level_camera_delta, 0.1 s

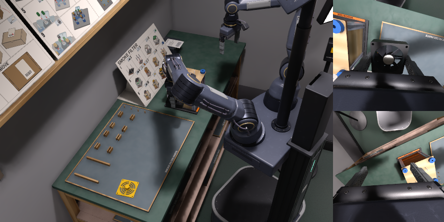R 246 1018 1482, 0 100 0, -69 0 -73, 110. L -32 1161 1268, 0 100 0, -28 0 -96, 81. Base. Camera 1345, -5 70 71, 100 7 0

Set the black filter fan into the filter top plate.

R500500500 L513482551500504501490 B500500500
